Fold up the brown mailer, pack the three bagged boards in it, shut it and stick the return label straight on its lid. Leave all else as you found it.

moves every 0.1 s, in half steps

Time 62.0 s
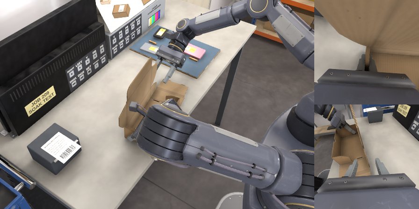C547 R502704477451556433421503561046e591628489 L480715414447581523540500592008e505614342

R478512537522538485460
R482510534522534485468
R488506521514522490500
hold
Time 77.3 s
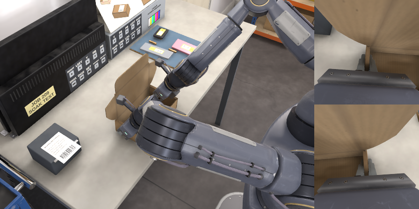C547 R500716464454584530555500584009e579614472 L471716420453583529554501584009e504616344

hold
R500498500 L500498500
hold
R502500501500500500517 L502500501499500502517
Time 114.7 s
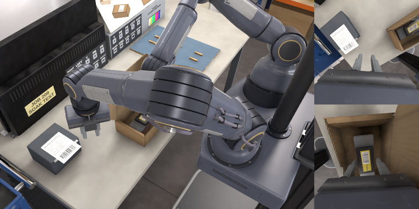C547 R494711437490599507418488555058e537612489 L453682390494599509595503531026e509587339

R506418502
R519410507
R532428511
R524460509
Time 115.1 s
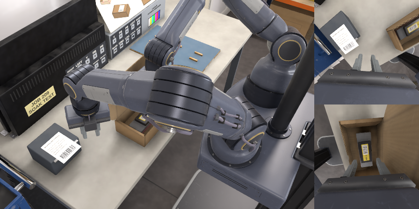C547 R496696438490599507418487555058e544602492 L453682390494599509595503531026e509587339

hold
R502498501
hold
B499500500
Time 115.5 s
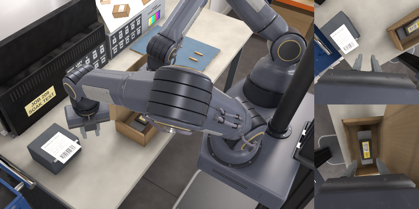C547 R498693439490599507418488555058e545601492 L453682390494599509595503531026e509587339

B493503500
B481508500
B467514499
B456518499
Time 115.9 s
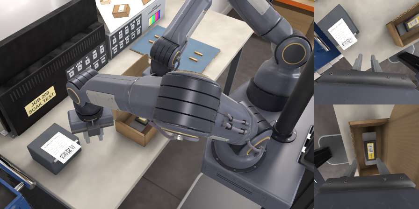C547 R502693433490599507418488555058e550601485 L458682384494599509595503531026e514587333

B448522499
B446523499
B446523499
B449521499
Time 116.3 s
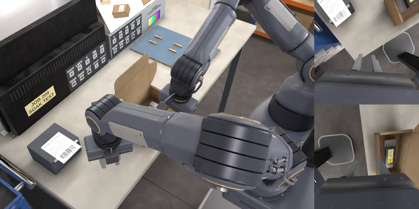C547 R515693414490599507418487555058e564601465 L470682366494599509595503531026e527587312

B457518499
B467513500
B481508500
hold
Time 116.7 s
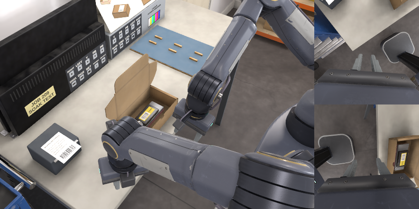C547 R526693399490599508418487556058e573601452 L481682350494599509595503531026e536587299

hold
hold
hold
hold
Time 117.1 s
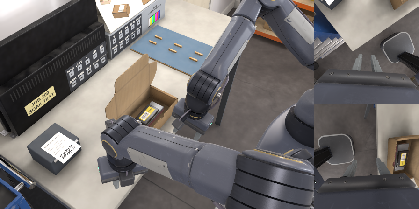C547 R525693399490599507418488556058e573601452 L480682351494599509595503531026e536587299

hold
hold
hold
R517476542496500501497 L516482550503524499503
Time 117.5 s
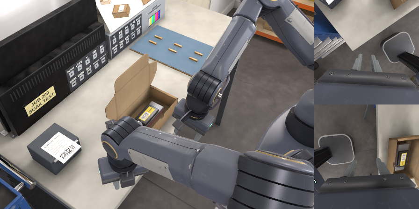C547 R525693400490599507418488555058e573601452 L481682352495599509596502529026e536587299

R529454585491500501500 L529466602504546499504
R536446606489500502500 L538458626506556500500
R537448605489498500500 L538460626507556498503
R536448602489498500497 L533460620508558496500
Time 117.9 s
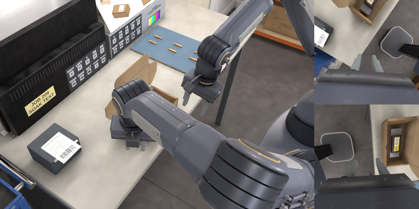C547 R532683419489599500418491556055e591595469 L487674375500599514600501494031e528590305

R534448601489500500500 L525462619507556498500
R534448601489500500497 L497470616507548498500
R526450599489500500500 L463482610504538499500
R497458599489500500497 L432494595504528499500
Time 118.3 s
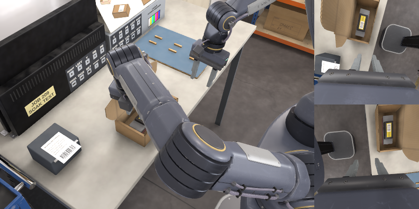C547 R538671443488599490418495556047e612591479 L484668402508598517590501456031e514599318

R466468596492498499500 L412500585503522499500
R433484580494498500497 L402504578502518501500
R411496564 L409504571504516501500
R401500556497500501497 L440502544
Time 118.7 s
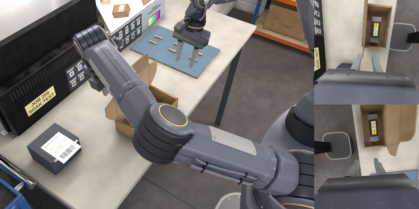C547 R522668460488598485417498556041e608599484 L465669419511598518583500444031e503613341

R399502555 L478500513501502503500
R400502553497500501497
R403502550
R434502536500500500497
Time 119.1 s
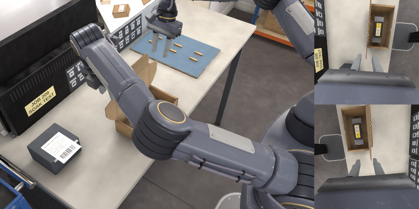C547 R502669472488598483417499556035e589611481 L464669420510598518583501444031e503615344

R474500512 L501498498
R497498501501500503497
hold
hold
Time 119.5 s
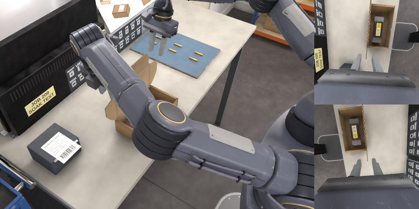C547 R500669473487598483417499555032e586613480 L464669419510598518583502444031e503615344

hold
hold
R501498498
hold
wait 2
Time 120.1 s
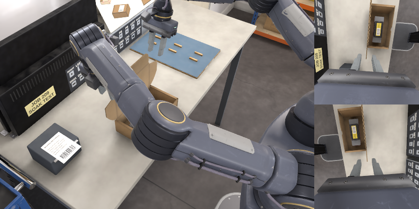C547 R500669473487598483417499556032e586613480 L464669419510598518583502444031e503615344

R499526491500504500500 L504526501499498497500
R495554483501508498497 L505554504499498497497
R495568485 L506566506
R494558487500502500500 L506558506
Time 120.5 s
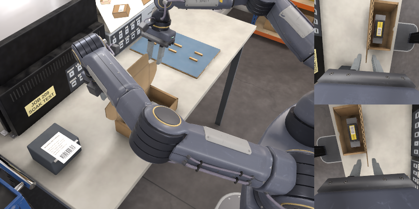C547 R498678471488598484419499558032e584617480 L464678421512598517583500445028e501619345

R499534491 L507534505
R501510496
L504498499
L503498499500500500497
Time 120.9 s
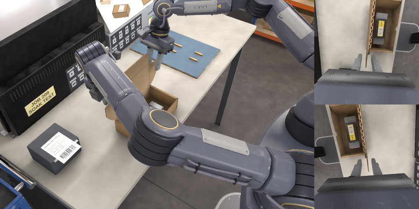C547 R498683470488598484419499559029e584619481 L465683421511598517583500445028e500621344

hold
L503498499500500500497
hold
L503498499500500500497
